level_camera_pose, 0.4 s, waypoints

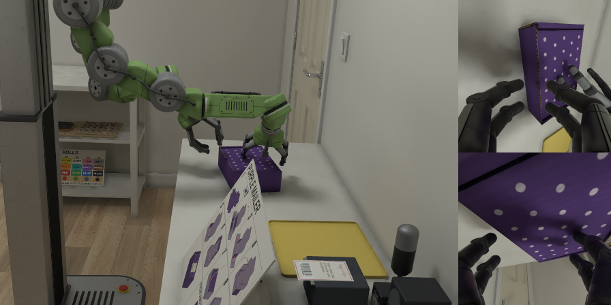R 144 604 1642, -3 79 61, -99 -11 9, 106, tips 19 -61 146, 18 62 146, -18 61 147, -18 -61 147. L -25 571 1628, 57 82 5, 81 -57 8, 30, tips 18 23 147, 18 -23 147, -18 -23 147, -18 24 147. Base. Camera 689, 2 34 94, 100 -5 0
R536651660497579561401489509106t500500500i500500500m500500500r500500500 L494643657557582505581443508030t500500500i500500500m500500500r500500500 B500500500

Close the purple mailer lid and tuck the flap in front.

R536653660497580561401490508091t500501500i500496502 L494643657557582505582443508030t500500501
